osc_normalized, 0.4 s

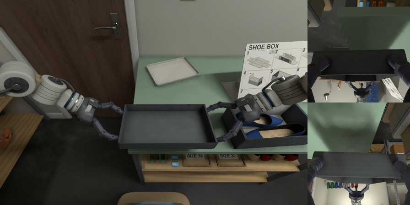R 374 -220 923, -4 71 -70, -100 0 6, 116, tips 0 -66 146, 0 66 146. L 372 131 923, -5 -72 -70, 100 0 -7, 95, tips 0 56 145, 0 -56 146. Base. Head 0 50. Camera 98 0 1374, 64 0 -77, 0 -100 0

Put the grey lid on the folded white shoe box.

[0.047, 0.093, 0.152, 0.388, 0.186, -0.044, -0.81, 0.000, 0.000, 0.000, 0.000, 0.000, 0.000, 0.040, 0.151, 0.148, -0.397, 0.175, 0.047, -0.51, 0.000, 0.000, 0.000, 0.000, 0.000, 0.000, 0.000, 0.000, 0.000, 0.000, 0.000]
